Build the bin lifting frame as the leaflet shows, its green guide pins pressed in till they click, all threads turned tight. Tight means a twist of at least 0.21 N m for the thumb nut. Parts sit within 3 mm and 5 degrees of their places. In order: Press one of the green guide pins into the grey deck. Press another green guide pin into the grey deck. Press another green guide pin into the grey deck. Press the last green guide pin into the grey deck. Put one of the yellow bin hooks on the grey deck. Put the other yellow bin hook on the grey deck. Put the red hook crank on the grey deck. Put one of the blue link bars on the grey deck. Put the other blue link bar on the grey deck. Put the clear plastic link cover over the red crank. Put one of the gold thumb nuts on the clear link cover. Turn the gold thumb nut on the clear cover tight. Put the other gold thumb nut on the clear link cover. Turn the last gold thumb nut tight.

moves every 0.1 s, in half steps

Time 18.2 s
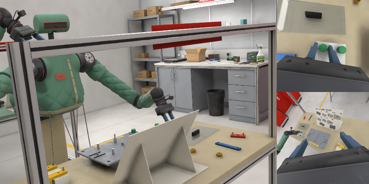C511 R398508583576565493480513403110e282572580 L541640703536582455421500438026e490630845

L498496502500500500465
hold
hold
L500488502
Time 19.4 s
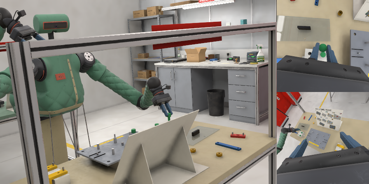C511 R398508583575565493480513403110e282572580 L535621686534582454420500440024e498629828

L465488401500506498500
L465492403
L465496403498504500500
L465500403498506500500
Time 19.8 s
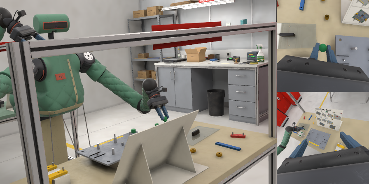C511 R398508583575565493480513403110e282572580 L528620665533582452418500443024e499631806

L465502403e491508398
L465504405500504500500e487508399
L468506415500504500500
L476506434498504500500
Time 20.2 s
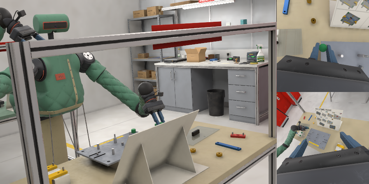C511 R398508583576565493480513403110e282572580 L522622646531582452416500446024e497632786

L484504455
L490502477
hold
L498498502
hold
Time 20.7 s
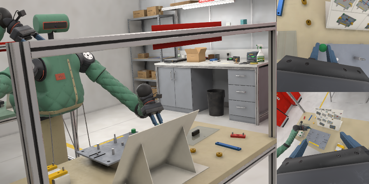C511 R398508583576565493480513403110e282572580 L519623640531581451416500446024e496632781

hold
L500500502504500504500
L498502504511500507500
L498506504515500509500
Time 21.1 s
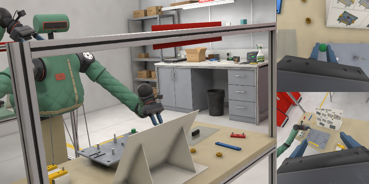C511 R398508583576565493480513403110e282572580 L519624640528585455415500447024e497631779

L498512504517502510500e520470472
L498522504515500509500e529464487
L501530506509500505500e516480495
L498534504504500504500
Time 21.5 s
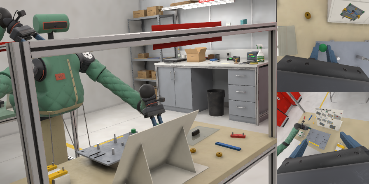C511 R398508583576565493480513403110e282572580 L519627640524589462415500447024e501626778

L498548504
L498564504
L500578504
L500574502
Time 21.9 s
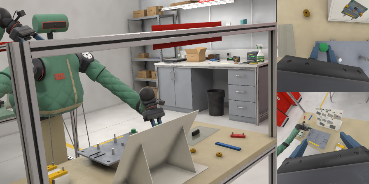C511 R398508583576565494480513403110e283572580 L519632639524589461415500447025e500627779

L500564504
L501552506
hold
hold
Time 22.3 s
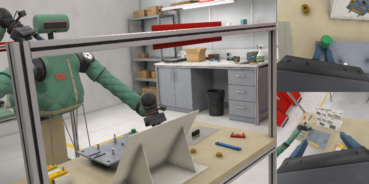C511 R399508583575565493480513403110e283572579 L520639639523590463415500447013e499629780

hold
L493502507
L493496507
L495494507
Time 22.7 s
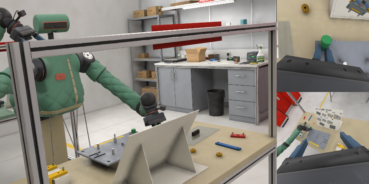C511 R399508583576565493480513403110e282572580 L519639640523590463415500447012e499629780

hold
L498496504
hold
R503498506500498500460 L500494502
R516502517500494500460 L500478502
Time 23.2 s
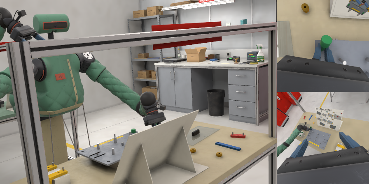C511 R399508583576565494481513403106e283572580 L519638640523590464415500447012e499629780

R533508531498488500460 L498458502500502500500
R553520547498480502464 L490446503494512497500
R568530558498474502500e563524486 L480446502489524495500
R574542563496470500500e579540491 L464450503485530493500
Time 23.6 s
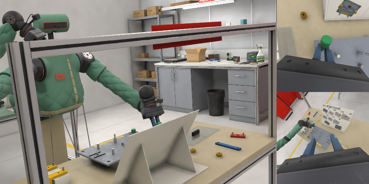C511 R411514593575566505497512401048e290573577 L516627640521588457410500457012e502626781

R576550565496468500500 L450454503485534493500
R572552564498470500500 L440466504486534495500e496510516
R570556564498468500500 L434472504484534496500
R566558560496468502500 L432478504484532497500
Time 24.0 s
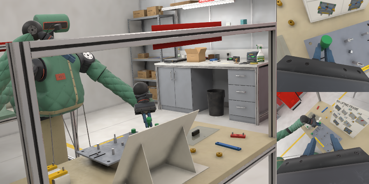C511 R427526606571567521520509402048e306582576 L503621640512581443402501480012e501627786

R568562560496468502500 L430480506484534499500
R568566558496468500500 L428488507482534500500
R563566556496470500500e570556518 L430492506482534500500
R561568555498470500500e568558522 L428494507484534501500
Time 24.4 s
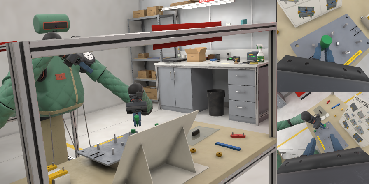C511 R442541618564569535542507410048e321592579 L488619641497573432400501506012e500630792

R559570553498470500500e563556524 L430496508484534503500
R557576553496468498500 L432496508484532503500
R557576553496468498500 L440498508486528503500
R553576547496470500500 L458500506490520503500
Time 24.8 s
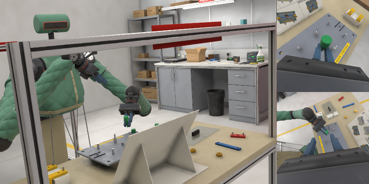C511 R455558628554569547562505422048e333603584 L475619642480566428404500527012e497633796

R550580546496470500500 L472500505492512503500
R548582544496470498500 L486500505496506500500
R544584542498470498500e545548534
R542588538498468498500e542548536 L498498502
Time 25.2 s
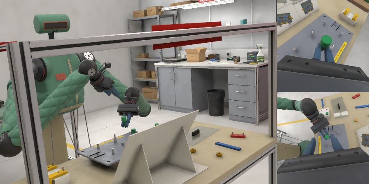C511 R465577637542570557579503438048e341612589 L472619642477564427405501531012e496634798

R538592537496468498500e537542535
R531586531496472498500e529534529
R522578526496476498500e524530524
R514558517498482498500
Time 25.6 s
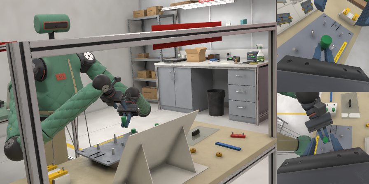C511 R471595642531571563590500456048e347620596 L472619642477564427405501531012e496634797

R509538511498488500500
R505514506498494500500
R500504504
hold
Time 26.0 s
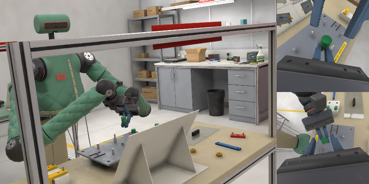C511 R472599643528572564591500459048e348621597 L472619642477564427405501531012e496634797

hold
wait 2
R498494504
hold
hold
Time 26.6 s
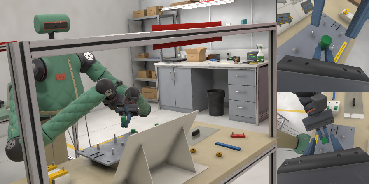C511 R472599643528572564591500459048e348621597 L472619642477564427405501531012e496634797

hold
R502508504
R503522506500500502500
R503534508
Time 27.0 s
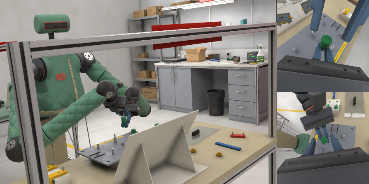C511 R473602644528572564591501459048e347622597 L472619642477564427405501531012e496634797

R505538508
R503534508500500502500
R501522506
hold
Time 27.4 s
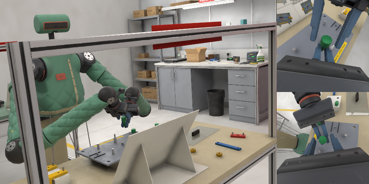C511 R473608644527572564591502459048e346625599 L472619642477564427405501531012e496634797

hold
hold
R500498504498500500460
R500498504498500500460
R498498502500500500460
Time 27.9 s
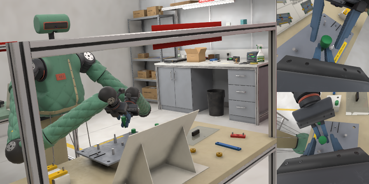C511 R473609645527572564591502459038e346624599 L472619642477564427405501531012e496634797

R498496502500500500462
hold
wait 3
L498496504500500500536
hold
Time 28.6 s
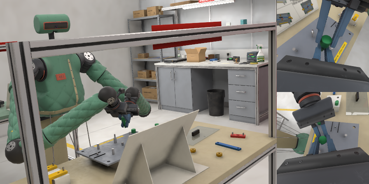C511 R473609644527572564591502459024e346624599 L472619642477564427405501531012e496634797

hold
hold
hold
L500498502
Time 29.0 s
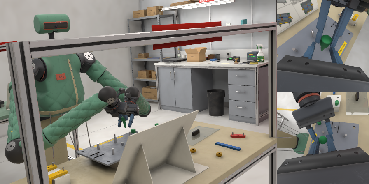C511 R473609644527572564591502459024e346624599 L472619642477564427405500531048e496634797

R497498492500504500500 L507498511500498500500
R491498471498510500500 L519498526502496500500
R485498445494518503500e471492491 L532500547506490499500
R479498422492526503500e459488486 L546502566510484497500
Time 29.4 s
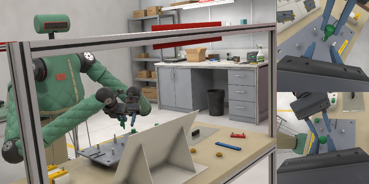C511 R472609638531574560588502453024e341623597 L476619647479566428404500527048e497633802

R473500402492530503500 L558502583510482497500
R470502394492532503500 L562504589512480497500
R472506392492534505500 L564506588512480499500
R472512392493534507500 L566510588512480499500
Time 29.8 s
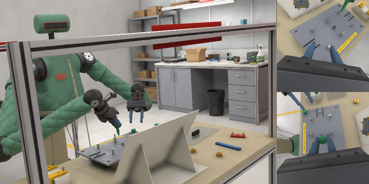C511 R466610615542577548575501433024e327618593 L489621665491572431401500513048e500628820

R472516392493534507500e455484490 L567510590512480499500
R470522394492534505500e459486494 L564510588512480499500
R471530402493532507500e461490496 L562512589512478501500
R473536408493530507500e470492499 L563516591512478501500
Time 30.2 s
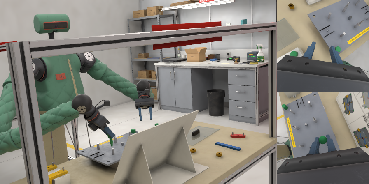C511 R460614595547581535558501419024e316614591 L502623681500577436400500500048e500622837

R479536430494526505500 L560518587512480501500
R488530459496518504500 L553522577510482501500
R494520480496510502500 L544522562508486501500
R497508494 L528518542506490499500
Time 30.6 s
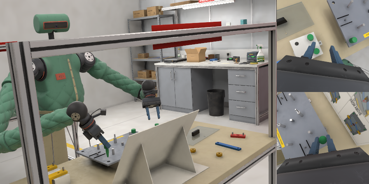C511 R456622581549584524544500410024e311614591 L515628700508582444401500484048e499616852

R498500500 L516510523504494500500
L505502510
hold
hold
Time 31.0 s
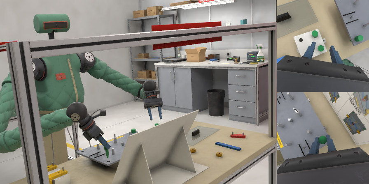C511 R456623581549584523544499410024e310614591 L517630703510583445402500482048e498615855

hold
R500510502
R502524502500500502500
R500534502
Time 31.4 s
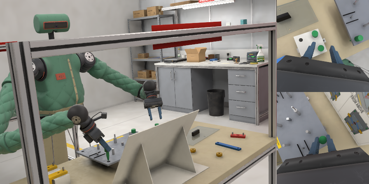C511 R457627581549584524544500410024e310615592 L517630703510583445402500482048e498615855

R498534502
R498534502
R498530502
R498532502 L498498502
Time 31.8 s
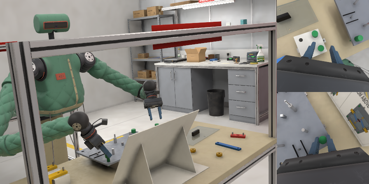C511 R457633581549584524544500410024e309617593 L517630703510583445402500482048e498615855

R498536502
R498538502
R498532502
R498522502
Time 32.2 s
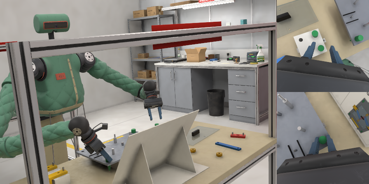C511 R457638581549584524544500410024e309618594 L517630703510583445402500482048e498615854

hold
hold
R498502502e514510503 L500510502
R498494502 L502524502
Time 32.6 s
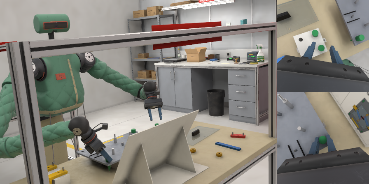C511 R457638581549584524544500410024e309619595 L517632703510583446402500482048e498615855

R498492502 L502534502
L500534504
L498530504
L496520504
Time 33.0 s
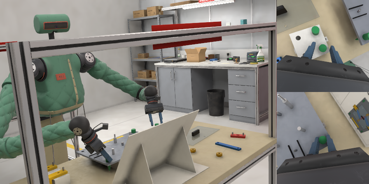C511 R457638581549584524544500410024e309619594 L518639703510583446402500482048e496617856

L498508502
hold
hold
hold
R498492502500500500516 L498498502500500500460
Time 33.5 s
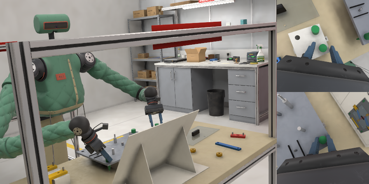C511 R457638581549584523544500410024e309619594 L518640703510583446402500482048e496618856

L498498502500500500460
L498498502500500500460
L500498502500500500475
L500498502
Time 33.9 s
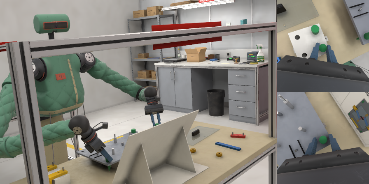C511 R457637581549584523544500410040e309618594 L518640703510583446402500482024e496618856

hold
R498486502 L498488502
R498466502 L498472502
R496440500500506500500 L500452502
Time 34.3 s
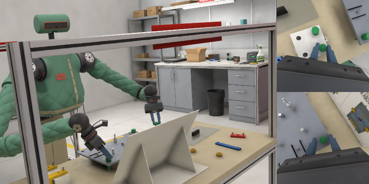C511 R457633581549584523543500410040e309617594 L518636703510583446402500482024e496617856

R496418496500516500500 L498436502
R493400489500522498500 L499432486500496500500
R486392483500526498500e512474483 L500436458500488500500
R480394476500528500500e510472481 L501452428500484500500
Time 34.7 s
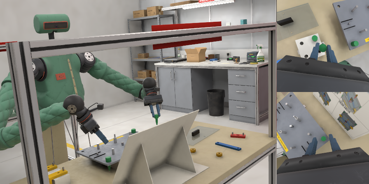C511 R455612578553584515527500404040e309611590 L518623697513583446403500476024e501615849

R473400466500528500500e504468480 L502470409500480500500
R464404453500528500500e494464480 L503482401500480500500
R455414446500528500500 L501488400500480498500
R448430443500526500500 L501492401500480498500
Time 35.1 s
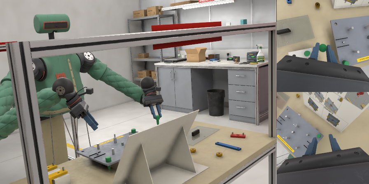C511 R447594567554584503506500400040e305603585 L519620675520584449407500463024e505622823

R446448441500524500500 L501496403498478498500
R453466446500520500500 L503500401498478498500
R466484461498514500500 L501504400500480500500e488518375
R482496480498508500500 L503504407500480500500
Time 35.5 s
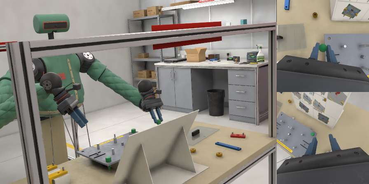C511 R438588557554584497494500400040e298597584 L519621656527583452413500450024e504625798

R491498493 L502508413500482500500
L502506436498486498500
L500504460498490498500
L500502478
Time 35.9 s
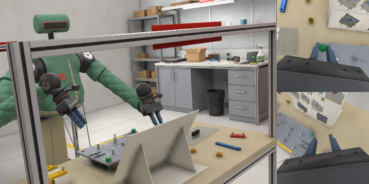C511 R437589556554584496493499400040e296596584 L519623640533583456419500441024e501626782

L501498494500498500500
L500498500
hold
hold
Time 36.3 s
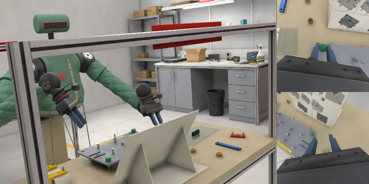C511 R437588556554584496493499400040e296596584 L519623639533583456420500440024e501626780

L498510504
L496524504
L496534504
L498536502
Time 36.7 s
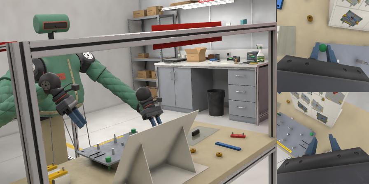C511 R437588556554584496493499400040e296596584 L519629639533583456420500440024e500628782

L500534502
L500532502
L498536502
L498538502
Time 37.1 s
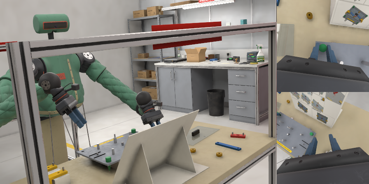C511 R437588556554584496493499400040e296596584 L519634640534583455420501440024e498630783

L498540502
L498532502
L498520502
hold
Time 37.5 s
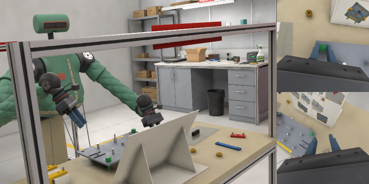C511 R437588556554584496493499400040e297596584 L519638640534583455420500440024e497631784

hold
hold
L498508502
L498496502
L498494502
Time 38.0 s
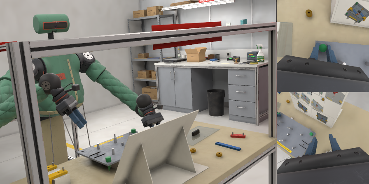C511 R437589556554584496493499400040e297597584 L519638640534583455420500440024e498631784

hold
hold
hold
L496494502500500500524
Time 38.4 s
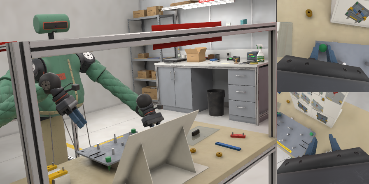C511 R437588556554584496493499400040e296596584 L519638640533583456420500440024e498631784

hold
hold
hold
L500494502
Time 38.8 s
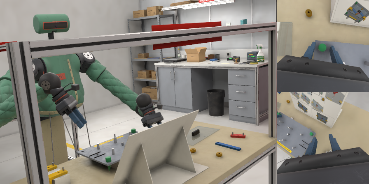C511 R437588556554584496493499400040e296596584 L519637639533583456420501440048e498631784

L500476502
L501456508
L507450533e509492507
L512460565500498500500e507498537
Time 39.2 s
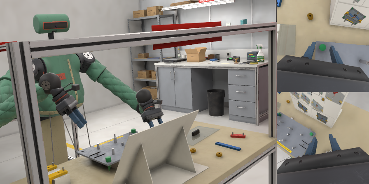C511 R437589556554584496493500400040e296596584 L520630642533583456420501440048e499629785

L514474589498496500500e510498565
L517484601498496500500e510498581
L520496605500496500500e504500588
L520500603
